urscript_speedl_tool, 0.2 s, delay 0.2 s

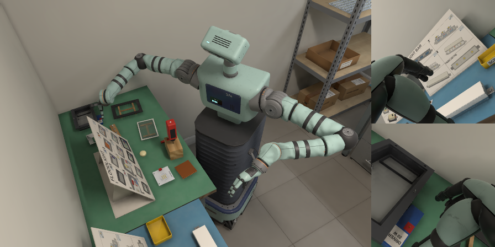R -548 1102 1199, -22 97 -13, -41 2 91, 61, tips 13 -11 103, 13 89 104, 5 37 63. L 166 979 584, -36 88 -30, 67 47 57, 81, tips 13 10 103, 18 -89 104, 3 -89 105. Base. Camera 1165, -3 71 70, 100 4 0

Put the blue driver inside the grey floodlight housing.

speedl(in_tool([0.002, 0.001, 0.061, -0.02, 0.01, 0.05]), a=5) # right
rq_move(64) # right
set_thumb([0.000, 0.000, 0.000]) # right
set_index([0.000, 0.000, 0.000]) # right
set_middle([0.000, 0.000, 0.000]) # right
speedl(in_tool([0.000, 0.000, 0.000, 0.00, 0.00, 0.00]), a=5) # left
rq_move(0) # left
set_thumb([0.000, 0.000, 0.000]) # left
set_index([0.000, 0.000, 0.000]) # left
set_middle([0.000, 0.000, 0.000]) # left
set_base([0.000, 0.000, 0.00])
